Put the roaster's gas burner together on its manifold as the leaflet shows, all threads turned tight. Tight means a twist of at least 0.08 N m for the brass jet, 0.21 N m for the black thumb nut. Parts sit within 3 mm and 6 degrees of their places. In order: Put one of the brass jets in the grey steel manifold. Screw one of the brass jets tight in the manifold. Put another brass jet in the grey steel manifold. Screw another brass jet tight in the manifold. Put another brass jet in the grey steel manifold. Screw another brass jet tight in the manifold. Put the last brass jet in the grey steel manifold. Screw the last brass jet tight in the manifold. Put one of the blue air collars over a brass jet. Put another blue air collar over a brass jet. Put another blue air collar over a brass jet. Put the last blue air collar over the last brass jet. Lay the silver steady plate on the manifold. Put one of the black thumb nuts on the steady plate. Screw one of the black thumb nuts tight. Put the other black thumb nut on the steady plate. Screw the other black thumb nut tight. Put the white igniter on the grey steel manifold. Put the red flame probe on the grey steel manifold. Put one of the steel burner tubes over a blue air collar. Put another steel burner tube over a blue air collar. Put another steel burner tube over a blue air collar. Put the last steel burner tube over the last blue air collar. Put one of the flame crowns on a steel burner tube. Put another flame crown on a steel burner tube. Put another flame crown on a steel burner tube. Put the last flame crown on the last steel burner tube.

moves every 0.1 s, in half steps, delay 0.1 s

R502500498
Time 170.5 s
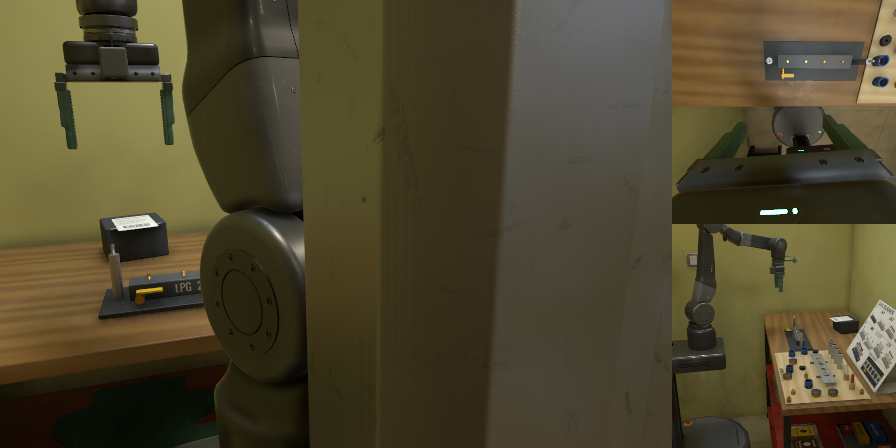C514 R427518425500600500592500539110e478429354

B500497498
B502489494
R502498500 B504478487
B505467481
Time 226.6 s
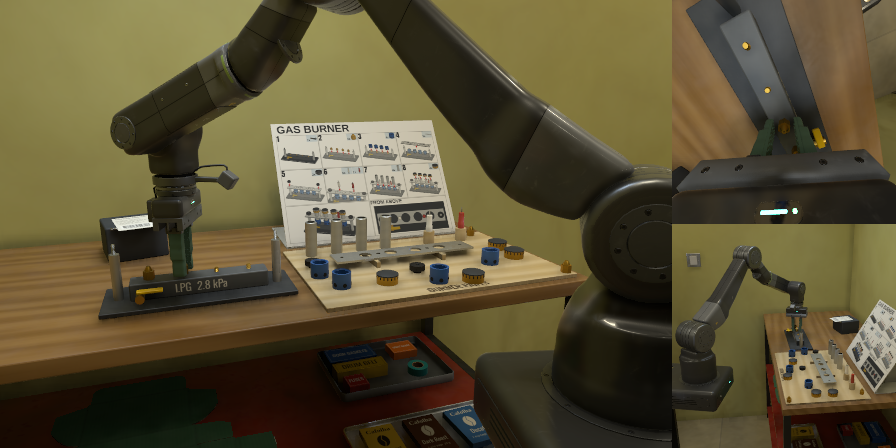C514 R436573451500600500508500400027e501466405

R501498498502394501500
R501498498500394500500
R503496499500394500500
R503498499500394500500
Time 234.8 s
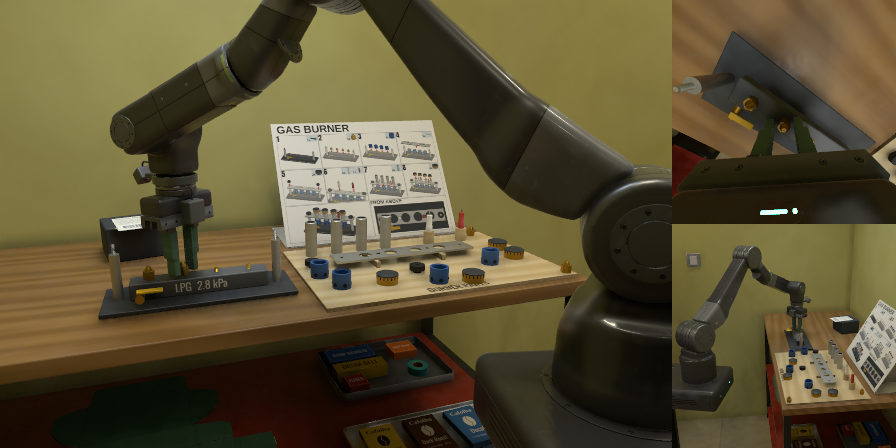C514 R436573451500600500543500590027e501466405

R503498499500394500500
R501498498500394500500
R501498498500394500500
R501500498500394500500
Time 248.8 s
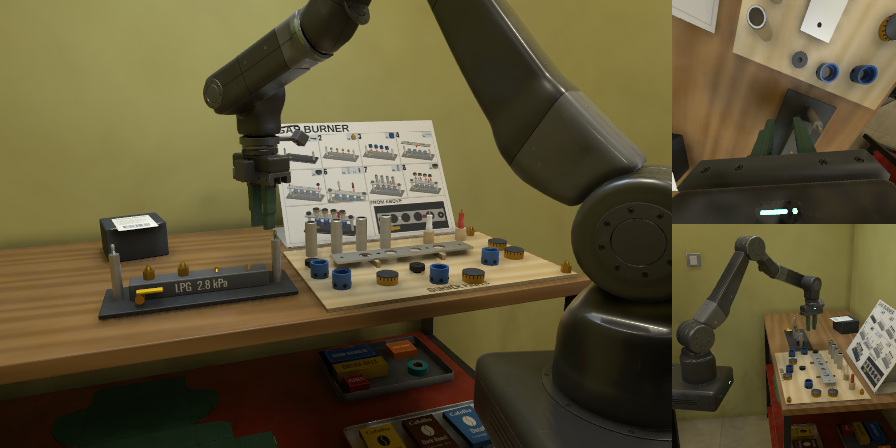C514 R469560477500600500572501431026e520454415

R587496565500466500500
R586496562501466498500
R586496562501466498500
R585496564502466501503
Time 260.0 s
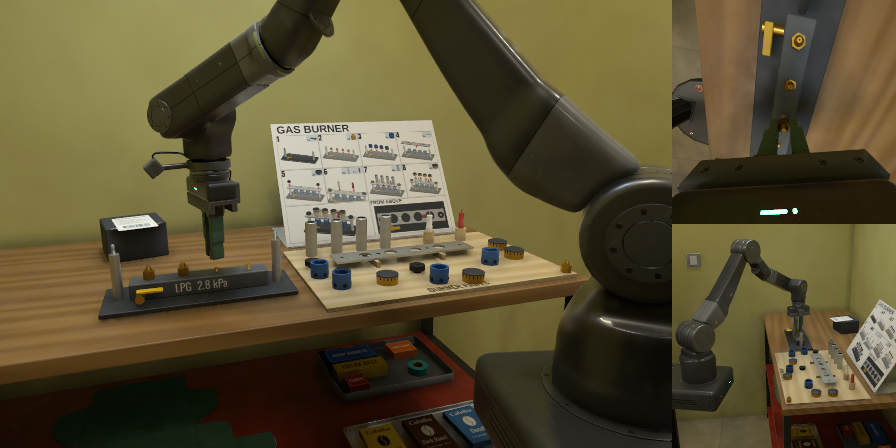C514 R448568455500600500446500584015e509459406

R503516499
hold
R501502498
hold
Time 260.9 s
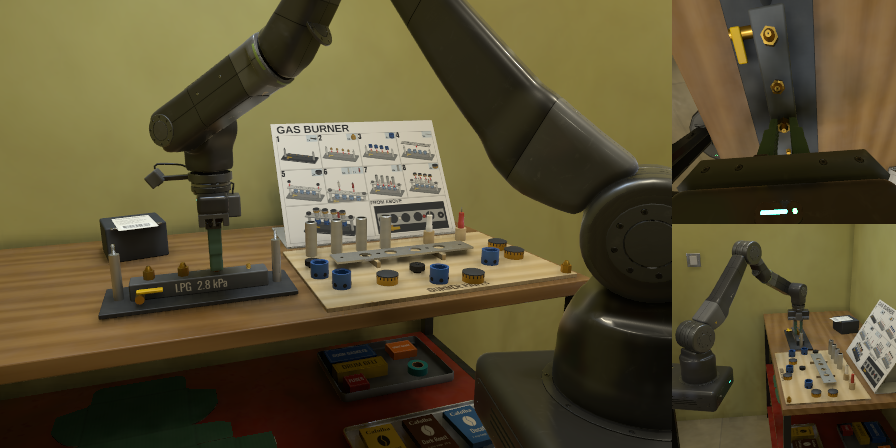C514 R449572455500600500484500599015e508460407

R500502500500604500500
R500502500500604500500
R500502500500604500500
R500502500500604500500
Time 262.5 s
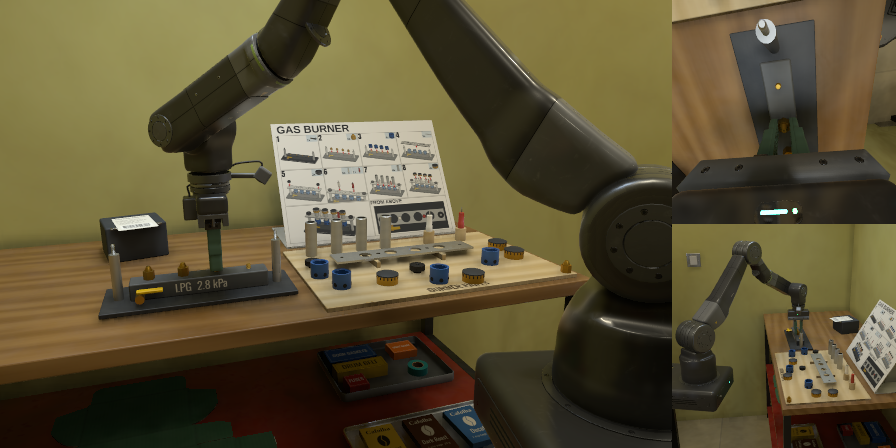C514 R449573455500600500516500401015e507460407

R503502499500562500500
hold
R503502499500504500500
hold
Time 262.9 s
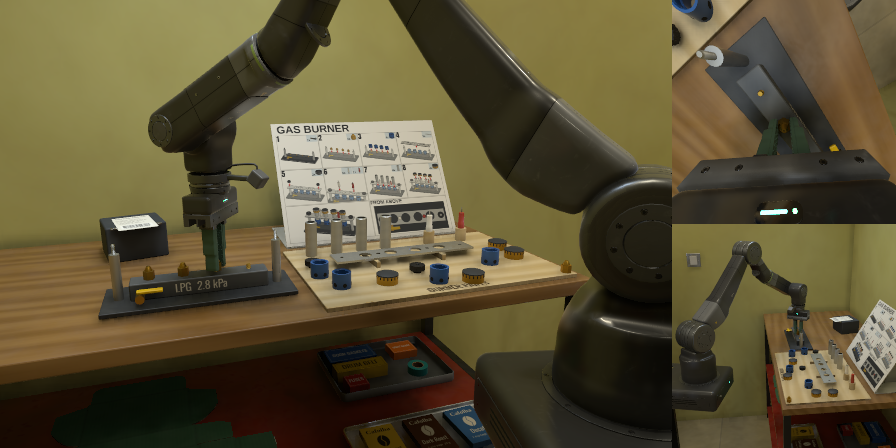C514 R449573455500600500480500402026e507460407

R501498498
R501496498500492500500
R501498498500456500500
R503498499500416500500
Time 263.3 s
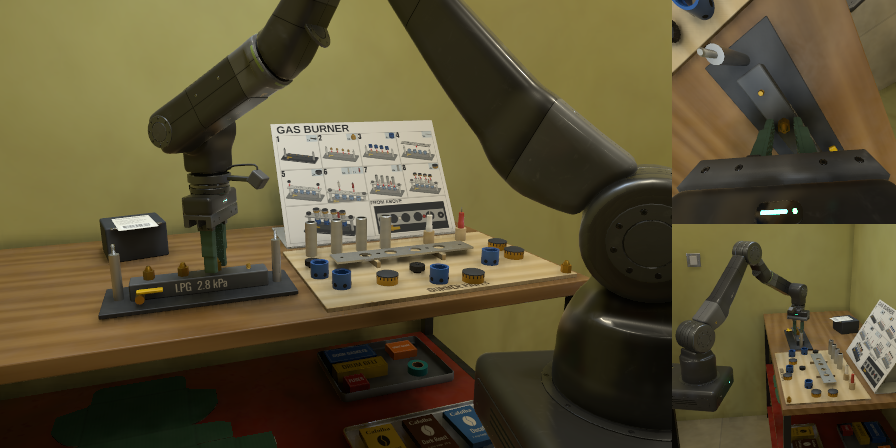C514 R449573455500600500486500401027e507461407

R503498499500398500500
R503498499500394500500
R501498498500394500500
R501498498499394502500
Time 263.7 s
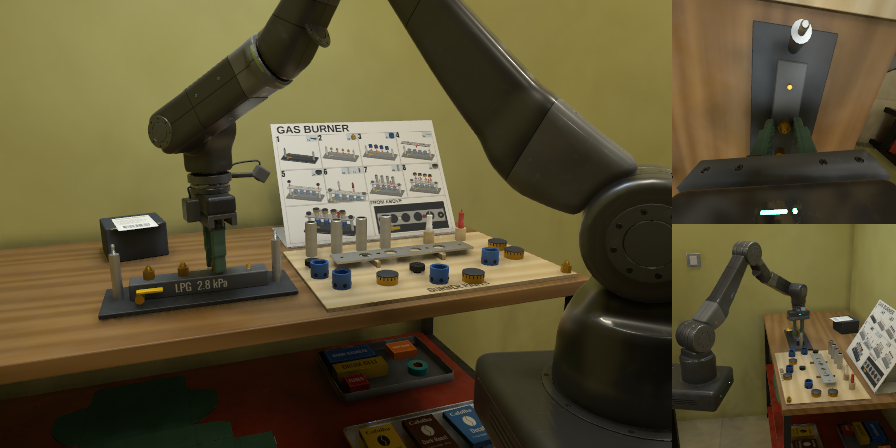C514 R449573456500600500559500419027e507461407

R501498498499394502500
R503498499500396500500
R503498499500396500500
R501498498500394500500
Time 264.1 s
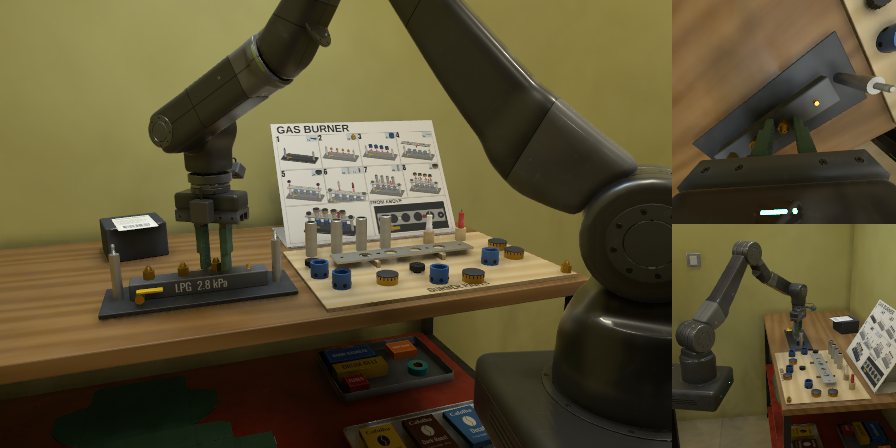C514 R449573455500600500599500486027e507460407

R501498498500394500500
R501498498500394500500
R503498499500394500500
R503498499500394500500
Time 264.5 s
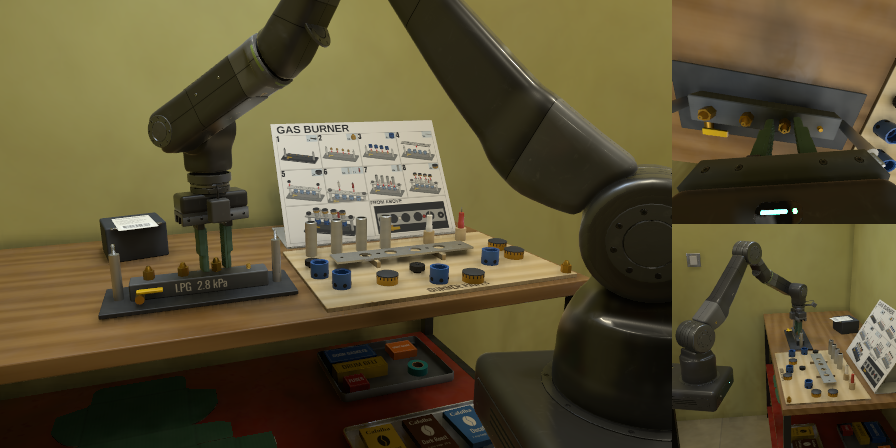C514 R448573455500600500578500562027e507460407

R503498499500396500500
R501498498502396501500
R501498498502394501500
R501498498500394500500
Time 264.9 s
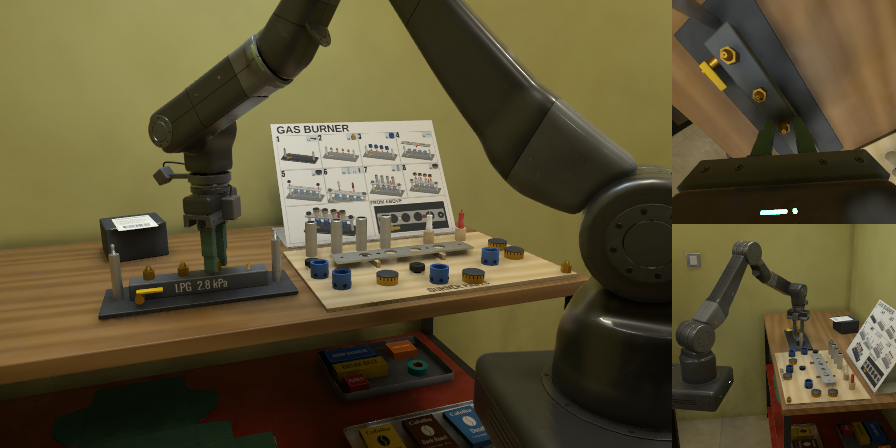C514 R449573455500600500510500599027e507460407

R503498499500394500500
R503498499500394500500
R503498499500396500500
R501498498500396500500
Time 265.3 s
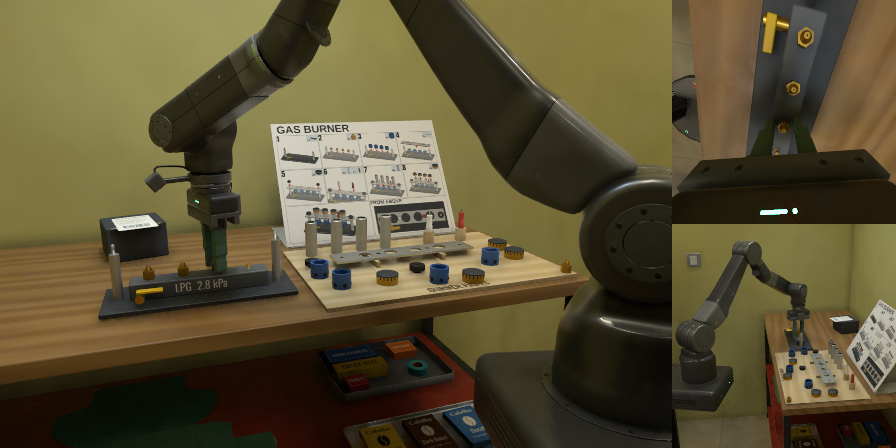C514 R449573455500600500435500576027e507460407

R501498498500394500500
R501498498500394500500
R503498499502394501500
R503498499502402501500
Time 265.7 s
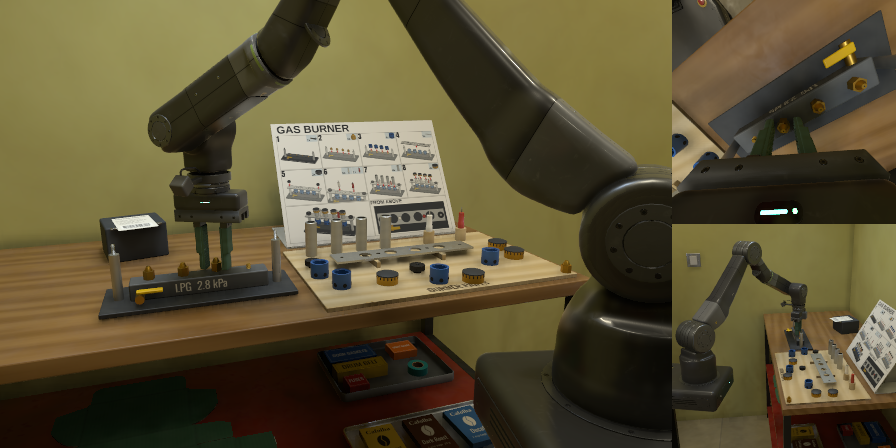C514 R449573455500600500400500506027e507460407

R501498498500440500500
R501498498500480500500
hold
R503498499500500500482
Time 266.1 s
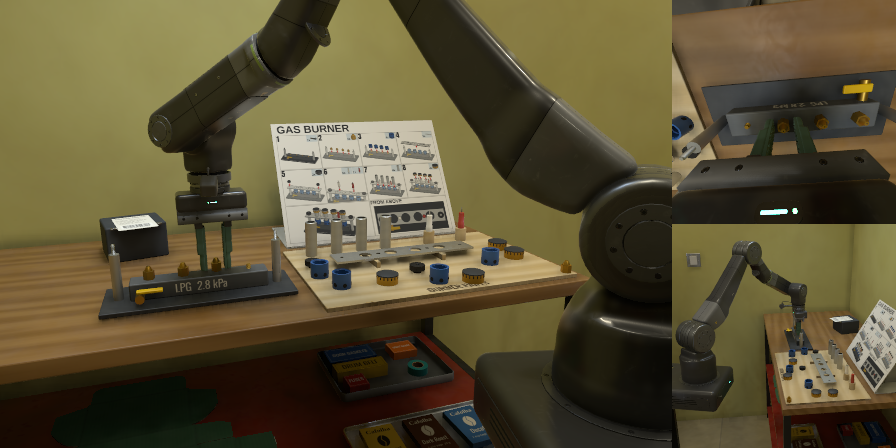C514 R449573455500600500405500469027e507460407

hold
hold
hold
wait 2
R501500498500544500500
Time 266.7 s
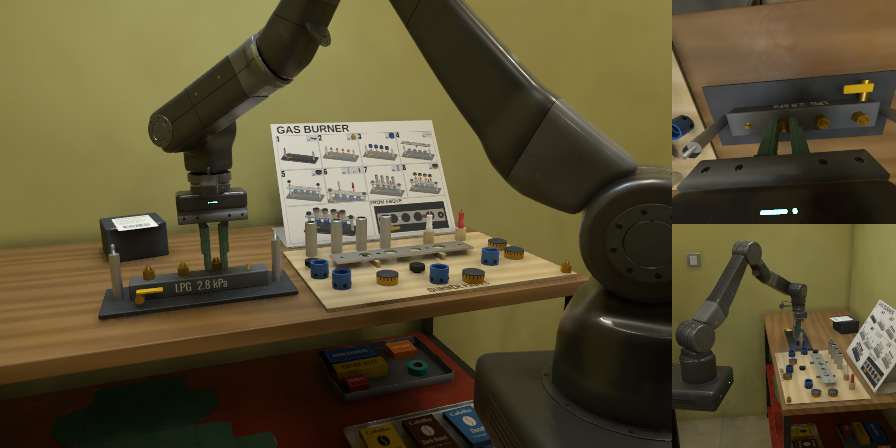C514 R449573455500600500405500469015e507460407

R501500498500590500500
R501500498500604500500
R501500498500604500500
R501500498500606500500
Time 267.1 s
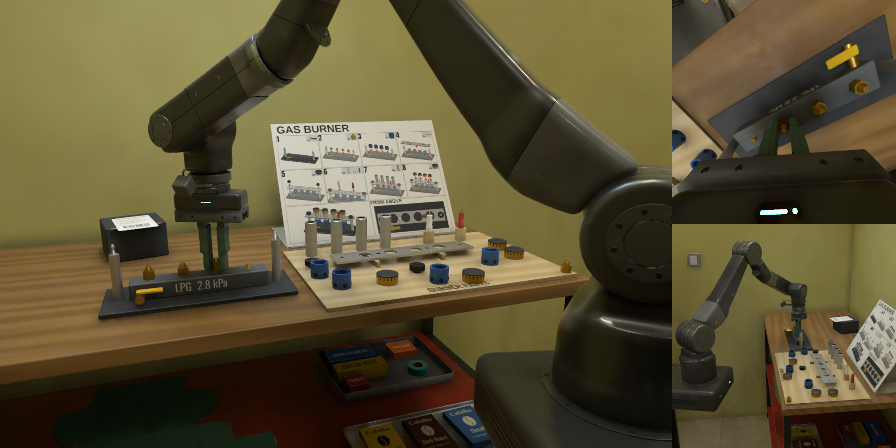C514 R449573455500600500402500522015e507460407

R501500498500606500500
R501500498500606500500
R501500498500606500500
R501500498500606500500
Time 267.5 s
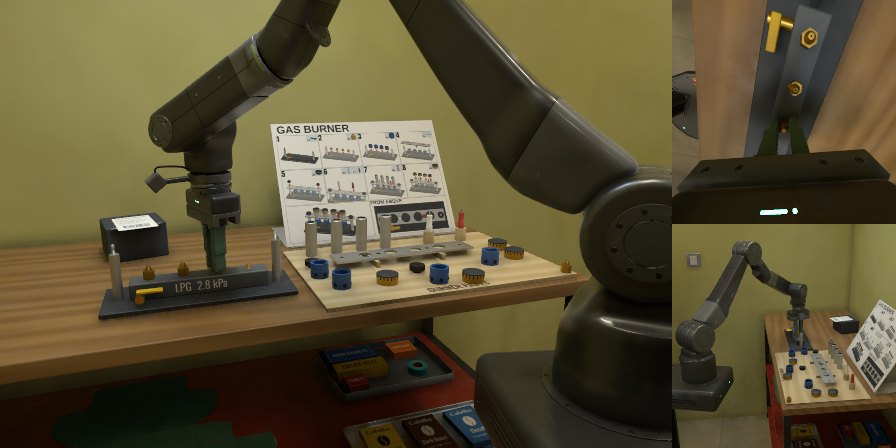C514 R449573455500600500448500586015e507460407

R501500498500606500500
R501500498500604500500
R501500498500604500500
R501500498500606500500
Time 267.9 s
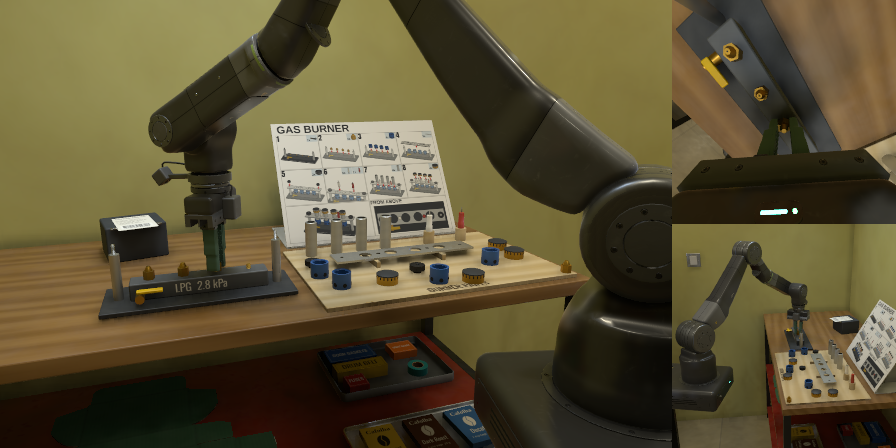C514 R449573455500600500535500594015e507460407

R501500498500606500500
R501500498500606500500
R501500498500606500500
R501500498500606500500
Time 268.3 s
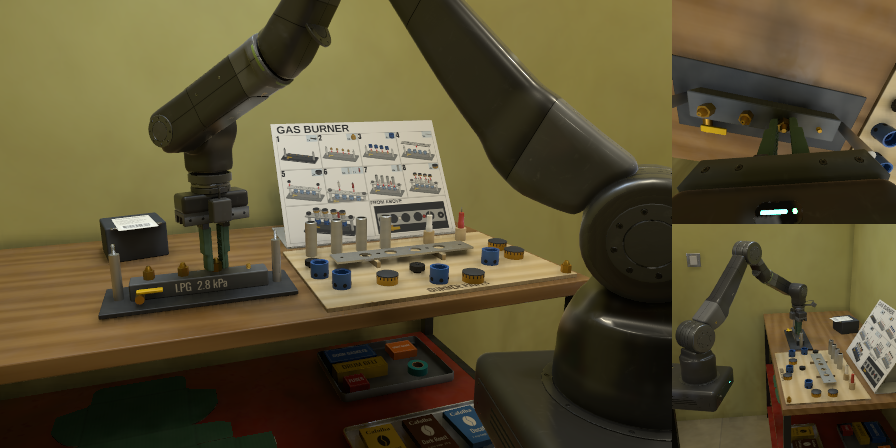C514 R449573455500600500588500548015e507460407

R501500498500606500500
R501500498500604500500
R501500498500604500500
R501500498500606500500
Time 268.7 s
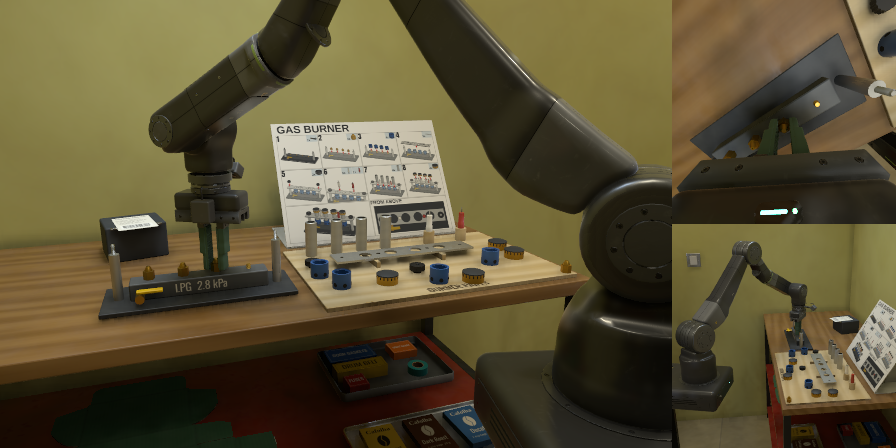C514 R449573455500600500596500471015e507460407

R501500498500606500500
R501500498500606500500
R501500498500606500500
R501500498500606500500
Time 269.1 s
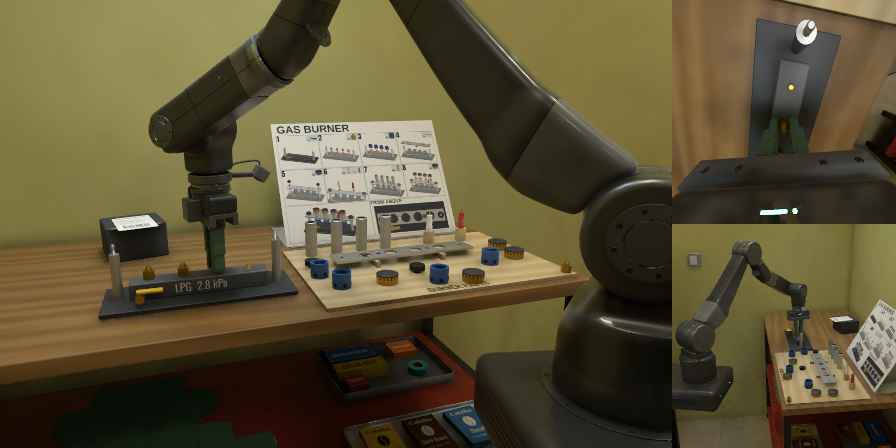C514 R449573455500600500545500411015e507460407

R501500498500598500512
R501498498500560500500
R501498498500520500500
hold
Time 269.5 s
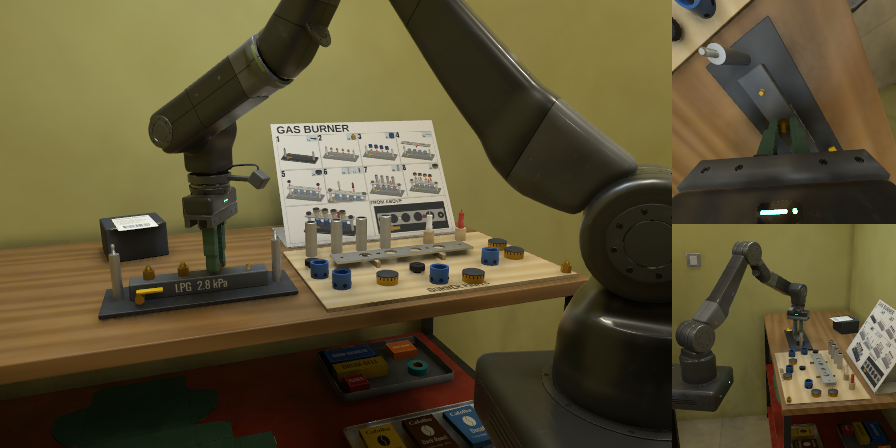C514 R449573455500600500481500402025e507460407

R503498499500492500500
R503498499500456500500
R503498499500416500500
R503498499500398500500
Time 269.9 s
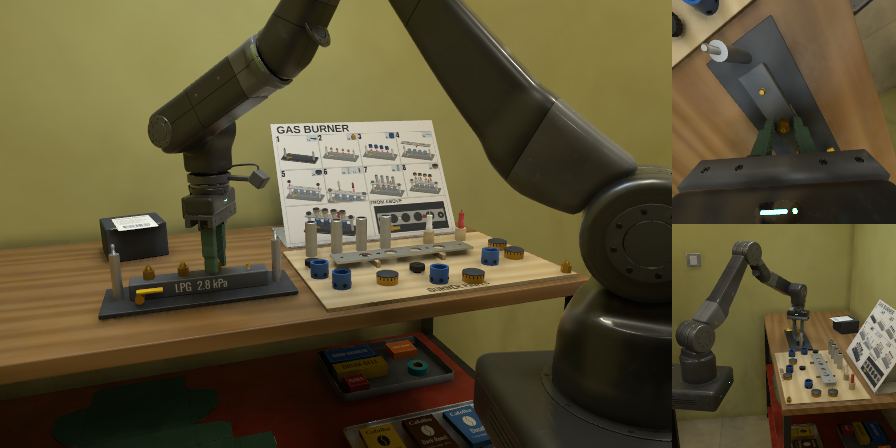C514 R449573455500600500502500400027e507460407

R503498499500394500500
R503498499500394500500
R501498498500394500500
R501498498500394500500
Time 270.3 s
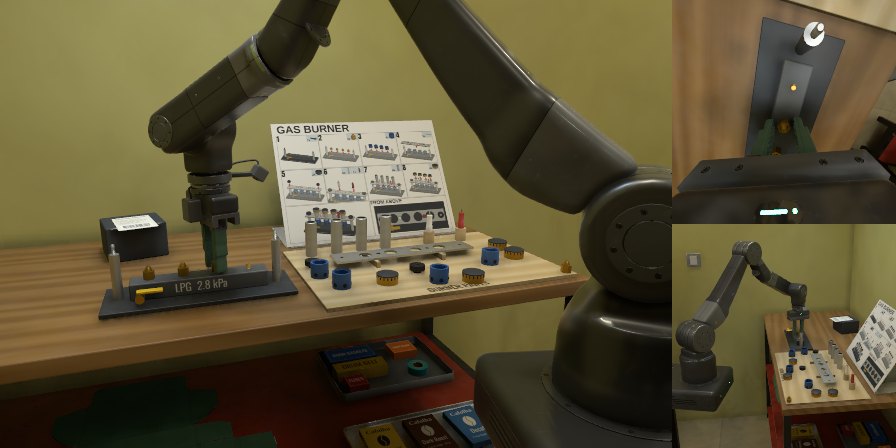C514 R449573455500600500567500425027e507460407

R501500498500394500500
R503500499500396500500
R503498499500396500500
R502498501500394500500
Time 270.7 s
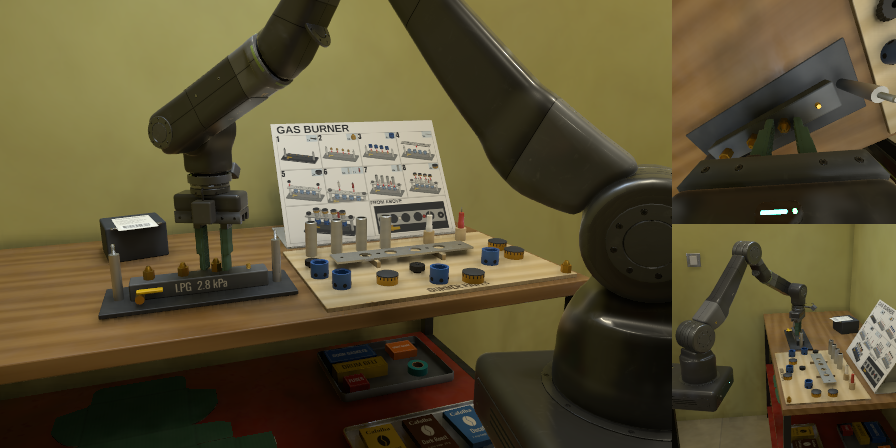C514 R449573455500600500600500496027e507460407

R501498498500394500500
R501498498500394500500
R501498498500394500500
R503498499500396500500
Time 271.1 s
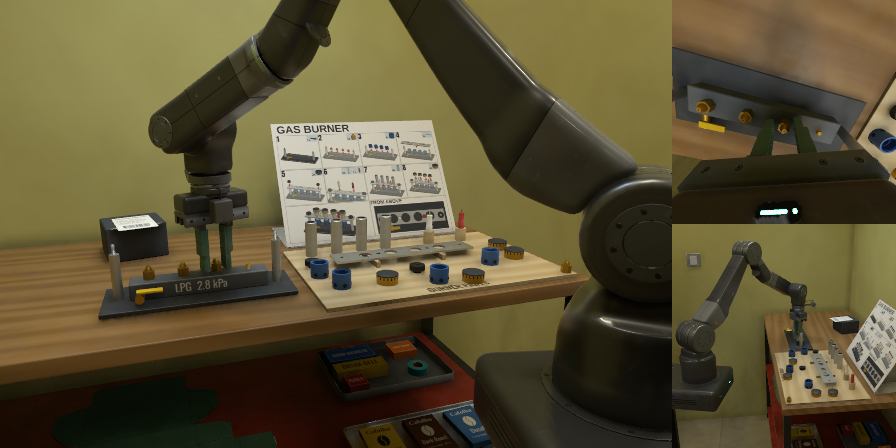C514 R449573455500600500572500570027e507460407

R503498499500396500500
R503498499500394500500
R501498498500394500500
R501498498500394500500
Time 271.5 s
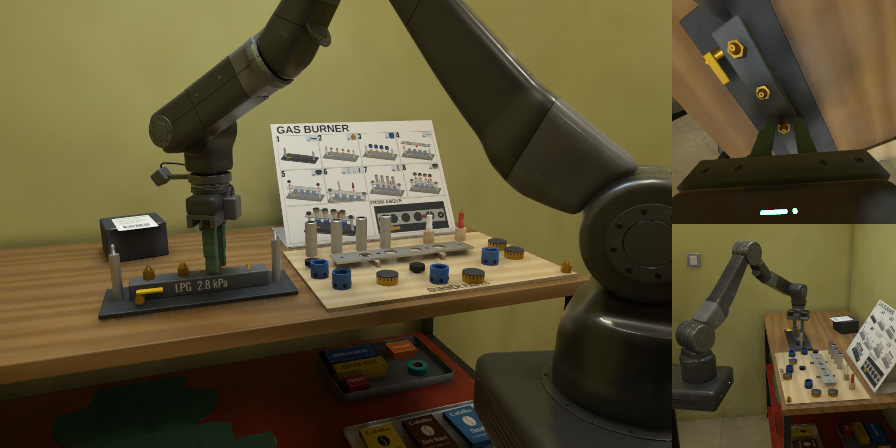C514 R449573455500600500500500600027e507460407

R501498498500394500500
R503500499502394501500
R503500499502396501500
R501498498500396500500
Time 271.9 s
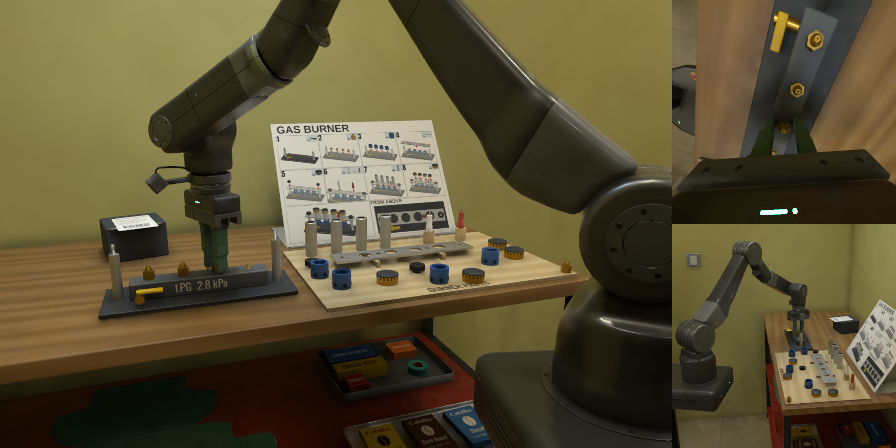C514 R449573455500600500427500569027e507460407

R501496498500394500500
R501498498500394500500
R503498499500402500500
R503498499500440500500
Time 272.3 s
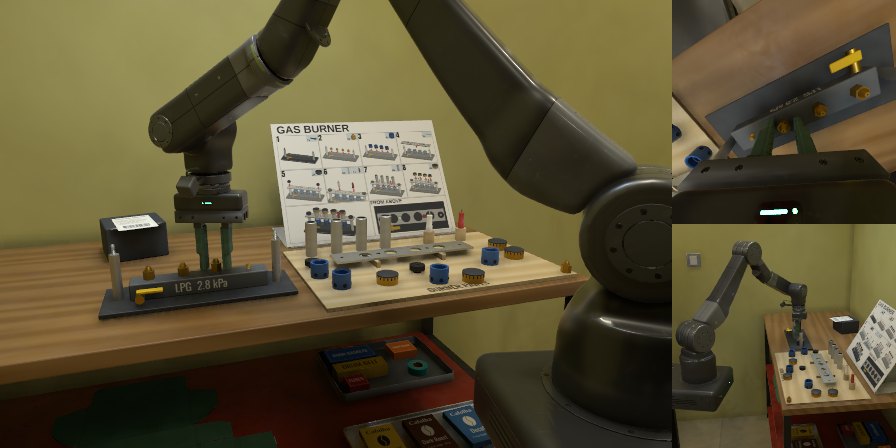C514 R449573455500600500401500486027e507461407

R503498499502480501500
hold
R501498498500500500482
hold
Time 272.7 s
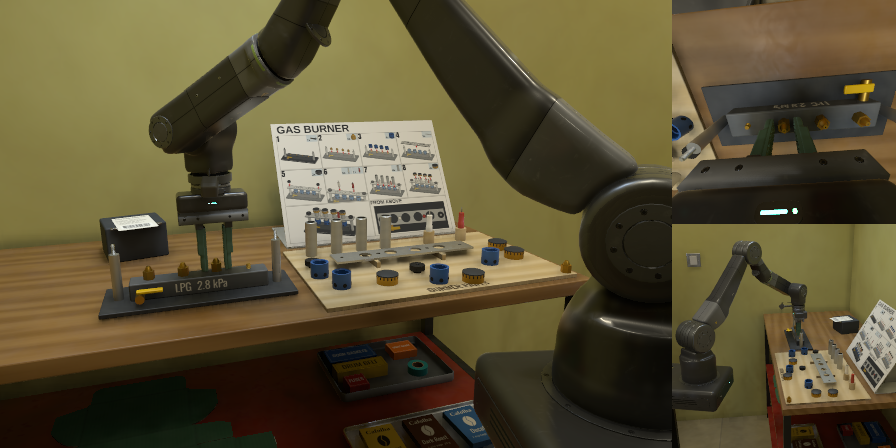C514 R449573455500600500405500469027e507460407

hold
hold
hold
hold
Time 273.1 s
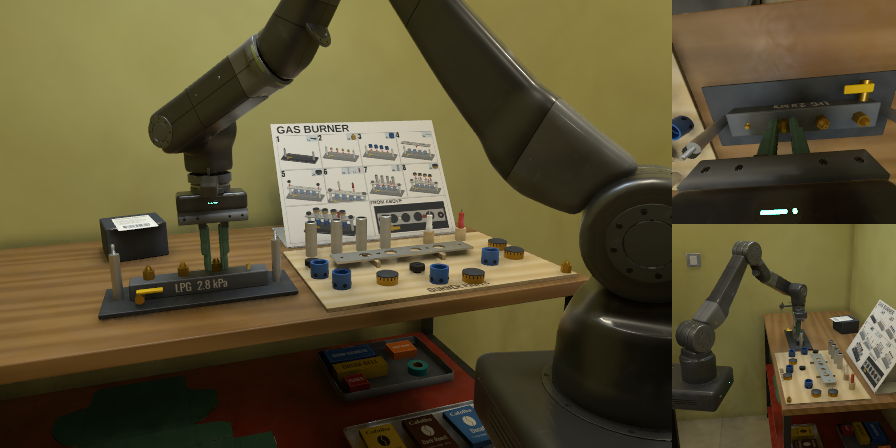C514 R449573455500600500405500469016e507460407

hold
hold
R501498498500544500500
R501500498500590500500
R501500498500604500500
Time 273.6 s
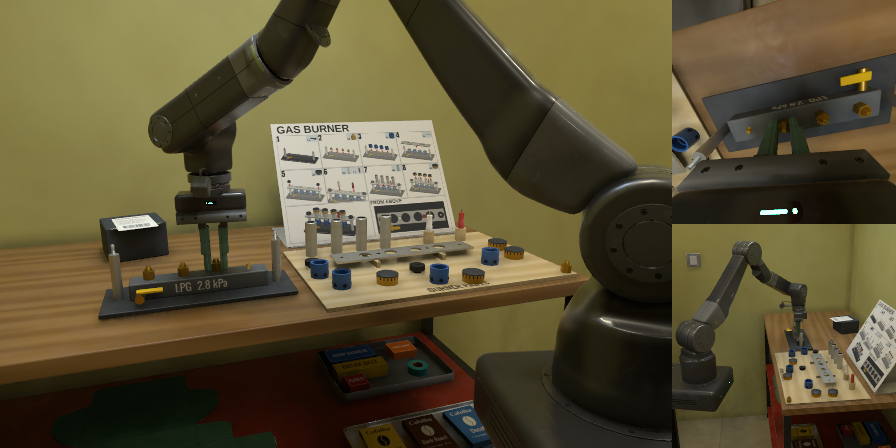C514 R449573455500600500400500492015e507460407

R501500498500604500500
R501500498500606500500
R501498498500606500500
R501498498500606500500
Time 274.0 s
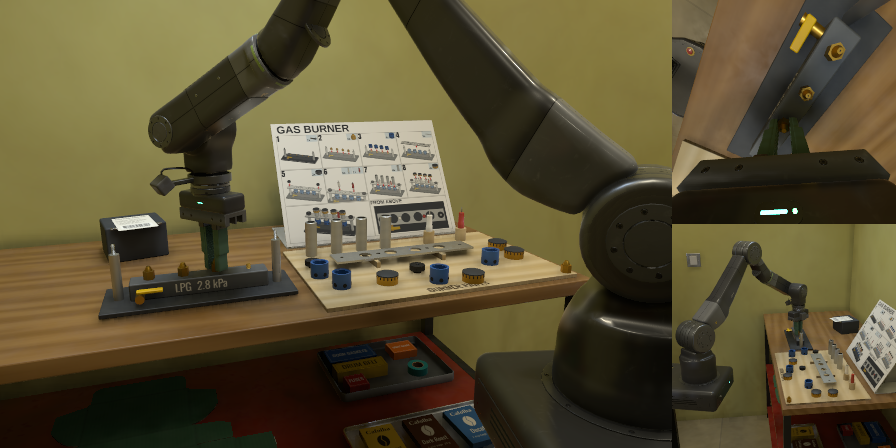C514 R449573455500600500425500566015e507461407

R501498498500606500500
R501498498502606501500
R501500498502604501500
R501500498500604500500
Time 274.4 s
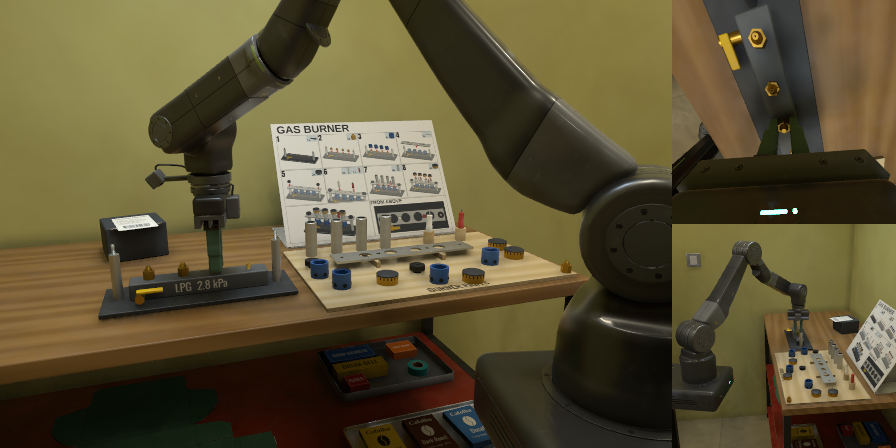C514 R449573455500600500496500600015e507460407

R501500498500606500500
R501500498500606500500
R501500498500606500500
R501500498500606500500
